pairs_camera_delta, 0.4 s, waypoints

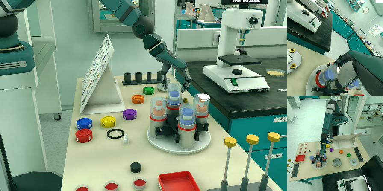R 112 -32 916, 0 92 38, 97 9 -23, 46, tips 15 16 124, 21 77 125, 4 78 125. Base. Camera 485, 0 -92 -39

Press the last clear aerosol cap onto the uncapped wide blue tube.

position x=+0 y=+14 z=+6 rotation rx=+0.1 ry=-0.1 rz=-0.2 grip=-15 thumb thumb_x=+2 thumb_y=+26 thumb_z=-6 index index_x=-1 index_y=-17 index_z=-4 middle middle_x=+1 middle_y=-10 middle_z=-3 | base forward=+0 left=+0 turn_left=+0.0
